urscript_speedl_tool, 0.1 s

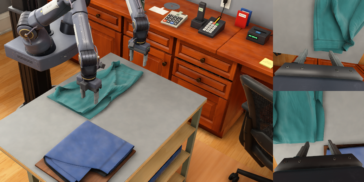R -159 1089 1304, 0 100 0, 84 0 -54, 65. L 69 1089 1638, 0 100 0, -84 0 54, 73. Base. Camera 1189, 3 62 78, 100 -6 0

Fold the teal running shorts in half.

speedl(in_tool([-0.005, -0.020, 0.050, 0.00, 0.00, 0.00]), a=5) # right
rq_move(105) # right
speedl(in_tool([0.003, 0.002, 0.050, 0.00, 0.00, 0.00]), a=5) # left
rq_move(85) # left
set_base([0.000, 0.000, 0.00])
